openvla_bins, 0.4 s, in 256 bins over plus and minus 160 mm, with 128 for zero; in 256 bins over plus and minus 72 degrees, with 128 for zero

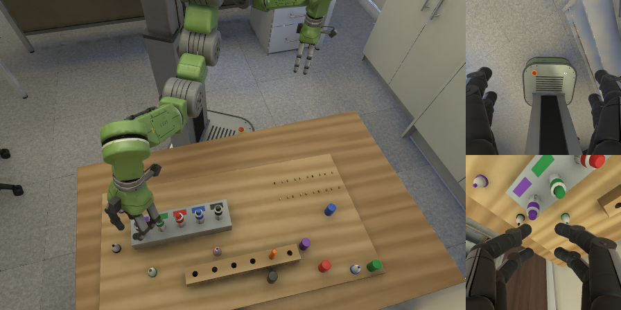R -233 165 695, -16 74 66, 87 42 -26, 29, tips 18 -22 146, 18 23 146, -18 23 146, -18 -22 146. L 276 -381 1154, -2 55 84, -26 80 -53, 126, tips 18 74 147, 18 -74 147, -18 -74 147, -18 74 147. Base. Camera 831, 2 -55 -84

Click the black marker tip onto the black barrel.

76 161 154 132 135 135 58 128 128 128 128 128 128 128 128 128 128 128 128 128 128 128 128 128 128 255 128 128 128 128 128 128 128 128 128 128 128 128 128 128 128
